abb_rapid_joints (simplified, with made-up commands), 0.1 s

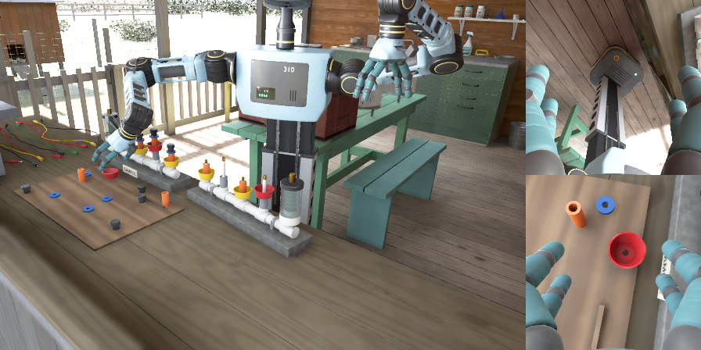R joints 72 77 -88 111 -128 107 45, 386 -487 971, -12 -64 -76, -98 18 1, 88, tips 18 -52 131, 19 52 131, -19 52 131, -19 -52 131. L joints 160 73 -124 111 -60 115 -11, 349 339 1254, 0 0 -100, 64 -77 0, 112, tips 19 66 131, 19 -66 131, -19 -66 131, -19 66 131. Torso joints 753. Base. Camera 1413 355 1465, -88 -27 -40, -31 95 3
T_ROB_R: MoveAbsJ [71.5,76.5,-88.1,111.4,-127.9,106.9,45.5], v10, fine, tool0;
T_ROB_R: g_MoveTo 87.5;
T_ROB_R: Set_thumb [18.4,-51.9,130.7];
T_ROB_R: Set_index [18.6,51.8,131.1];
T_ROB_R: Set_middle [-18.6,52.1,131.0];
T_ROB_R: Set_ring [-18.6,-52.1,131.1];
T_ROB_L: MoveAbsJ [160.0,72.5,-123.7,110.7,-59.6,114.6,-11.1], v10, fine, tool0;
T_ROB_L: g_MoveTo 111.7;
T_ROB_L: Set_thumb [18.6,66.1,131.0];
T_ROB_L: Set_index [18.6,-66.1,131.1];
T_ROB_L: Set_middle [-18.6,-66.1,131.1];
T_ROB_L: Set_ring [-18.6,66.1,131.0];
Set_torso [753.3];
Set_base [0.0,0.0,0.0];

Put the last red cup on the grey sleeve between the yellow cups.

T_ROB_R: MoveAbsJ [69.4,79.7,-88.0,106.9,-125.2,105.7,50.0], v300, fine, tool0;
T_ROB_R: g_MoveTo 87.9;
T_ROB_R: Set_thumb [18.4,-52.1,130.6];
T_ROB_R: Set_index [18.6,52.1,131.0];
T_ROB_R: Set_middle [-18.6,52.9,131.0];
T_ROB_R: Set_ring [-18.6,-51.8,131.1];
T_ROB_L: MoveAbsJ [159.9,72.5,-123.7,110.7,-59.6,114.7,-11.1], v10, fine, tool0;
